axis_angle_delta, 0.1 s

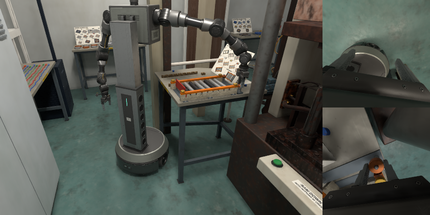R 186 -844 931, 0 1 -100, -84 -54 -1, 39. L -22 384 562, 0 0 -100, 98 18 0, 110. Base. Camera -1402 -974 1549, 78 41 -48, 45 -89 -2

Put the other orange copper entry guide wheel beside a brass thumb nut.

right position: 0.0 0.1 -0.5; rotation: 0.59 -0.80 -0.04 0.1; gripper: 2.9
left position: 0.0 0.0 0.0
